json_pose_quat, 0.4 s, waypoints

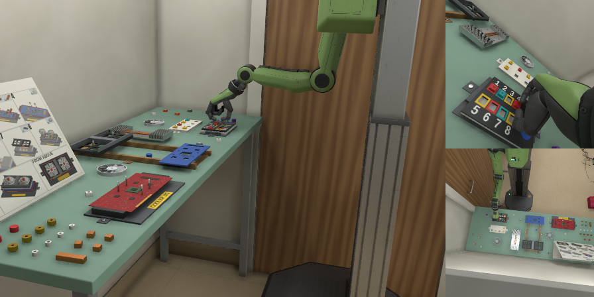R 502 -185 33, 0 -5 -100, 100 -1 0, 8, tips 18 32 107, 17 65 111, 7 44 73, -10 40 66. Base. Camera -4 1564 454, 26 -92 -28, -96 -28 3
{"arm": {"position": [0.502, -0.185, 0.033], "rotation": [0.019, 0.709, 0.705, -0.018], "gripper": 0.008, "thumb": [0.018, 0.032, 0.107], "index": [0.017, 0.065, 0.111], "middle": [0.007, 0.044, 0.073], "ring": [-0.010, 0.040, 0.066]}, "base": [0.000, 0.000, 0.000]}

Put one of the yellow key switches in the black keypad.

{"arm": {"position": [0.519, -0.176, 0.037], "rotation": [0.018, 0.709, 0.705, -0.006], "gripper": 0.006, "index": [0.018, 0.062, 0.109], "middle": [0.007, 0.044, 0.074]}, "base": [0.000, 0.000, -0.001]}
